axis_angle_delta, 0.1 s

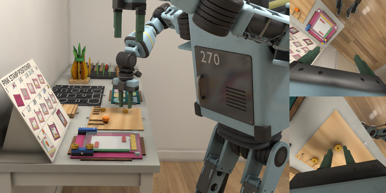R 153 -518 864, 0 0 -100, -50 87 0, 34. L 430 -43 1228, 0 0 -100, 0 100 0, 110. Base. Camera 978 879 1325, -54 -81 -25, -84 55 4

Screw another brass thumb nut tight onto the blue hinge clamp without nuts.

right position: 0.0 0.1 -0.5; rotation: 0.00 -0.02 -1.00 0.2
left position: 0.0 0.0 0.0
base: 0.0 0.0 0.0
